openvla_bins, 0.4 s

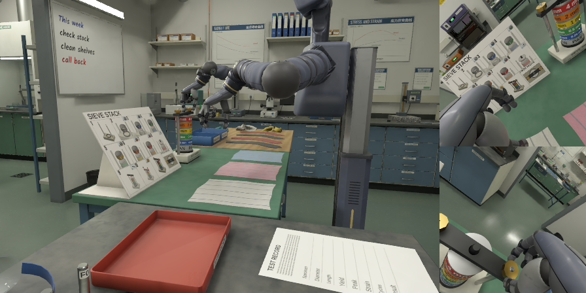R -155 -195 1518, -1 99 17, -96 -6 26, 14, tips 10 26 124, 19 66 125, 6 45 70, -10 42 62, -22 41 56. L -16 -80 1105, -1 98 18, 97 6 -25, 55, tips 15 -12 124, 24 -82 126, 6 -82 125, -10 -41 66, -22 -39 59. Base. Camera 1150, 1 -98 -18

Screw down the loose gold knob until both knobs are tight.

128 128 128 128 128 128 55 126 115 130 126 141 130 128 128 128 128 128 128 128 128 128 128 128 128 128 128 128 147 128 128 128 128 128 128 128 128 128 128 128 128 128 128 128 128 128 128
